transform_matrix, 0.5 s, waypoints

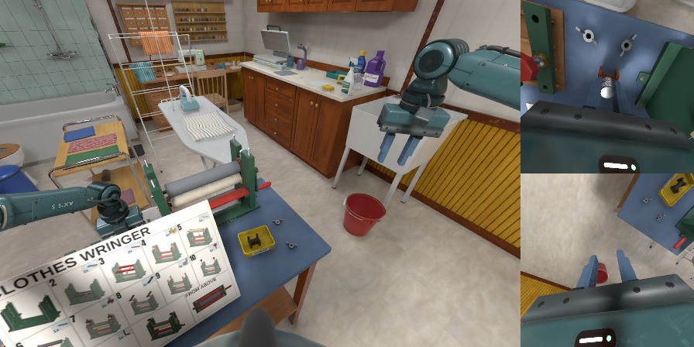R 518 -320 352, -1 1 -100, 27 96 1, 34. L 508 415 41, 0 1 -100, 52 -85 -1, 20. Base. Camera 116 -1 625, 79 -1 -62, -1 -100 0
right matrix: -0.964 0.266 -0.005 0.518 0.266 0.964 0.009 -0.320 0.007 0.007 -1.000 0.352; gripper: 0.034
left matrix: 0.851 0.524 0.001 0.508 0.524 -0.851 0.012 0.415 0.007 -0.010 -1.000 0.041; gripper: 0.020
base: 0.000 0.000 0.000

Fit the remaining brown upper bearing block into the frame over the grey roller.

right matrix: -0.964 0.266 -0.005 0.518 0.266 0.964 0.009 -0.320 0.007 0.007 -1.000 0.353
left matrix: 0.850 0.526 -0.004 0.524 0.526 -0.850 0.013 0.393 0.004 -0.013 -1.000 0.222; gripper: 0.000
